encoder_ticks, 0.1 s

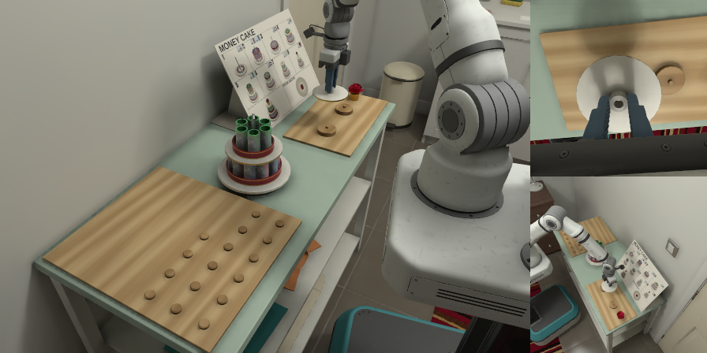R joints 55 42 96 2 41 -45, 413 -468 889, 0 0 -100, -20 -98 0, 21. Torso joints 530. Base. Camera 238 690 1447, 25 -75 -62, -95 -32 0
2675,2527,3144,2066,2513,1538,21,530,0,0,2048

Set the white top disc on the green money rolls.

2623,2475,3207,2070,2503,1587,12,530,0,0,2048
